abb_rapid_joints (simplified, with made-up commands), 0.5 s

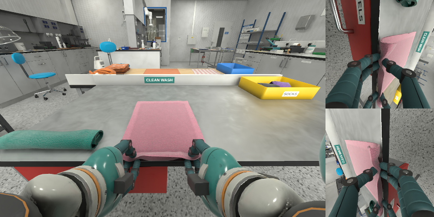R joints 84 33 -117 131 7 -93 -46, 373 -73 819, 76 10 -65, -65 0 -76, 3, tips 0 -13 147, 12 7 147, -12 7 148. L joints 73 39 -107 131 3 -92 -58, 373 76 817, 74 -11 -66, 66 1 75, 2, tips 0 12 147, 12 -7 148, -12 -6 148. Torso joints 483. Base. Head 0 30. Camera 199 0 1064, 87 0 -50, 0 -100 0
T_ROB_R: MoveAbsJ [83.7,33.1,-116.8,130.7,7.4,-92.9,-45.8], v10, fine, tool0;
T_ROB_R: g_MoveTo 3.0;
T_ROB_R: Set_thumb [0.0,-13.5,146.9];
T_ROB_R: Set_index [11.5,6.7,147.3];
T_ROB_R: Set_middle [-11.5,6.6,147.6];
T_ROB_L: MoveAbsJ [73.1,38.7,-106.6,131.3,3.3,-92.0,-57.9], v10, fine, tool0;
T_ROB_L: g_MoveTo 1.9;
T_ROB_L: Set_thumb [0.0,12.5,146.8];
T_ROB_L: Set_index [11.5,-6.9,148.1];
T_ROB_L: Set_middle [-11.5,-6.2,147.7];
Set_torso [483.4];
Set_base [0.0,0.0,0.0];
Set_head [0.0,30.1];

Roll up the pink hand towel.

T_ROB_R: MoveAbsJ [92.7,41.5,-109.9,129.7,32.2,-71.8,-54.6], v80, fine, tool0;
T_ROB_R: g_MoveTo 0.0;
T_ROB_R: Set_thumb [0.0,-1.8,142.1];
T_ROB_R: Set_index [11.5,-0.7,144.1];
T_ROB_R: Set_middle [-11.5,-2.2,144.0];
T_ROB_L: MoveAbsJ [80.5,45.4,-97.4,129.9,31.9,-76.8,-66.3], v80, fine, tool0;
T_ROB_L: g_MoveTo 0.0;
T_ROB_L: Set_thumb [0.0,1.8,142.3];
T_ROB_L: Set_index [11.5,1.3,144.8];
T_ROB_L: Set_middle [-11.5,1.7,144.3];
Set_base [0.1,0.2,0.0];
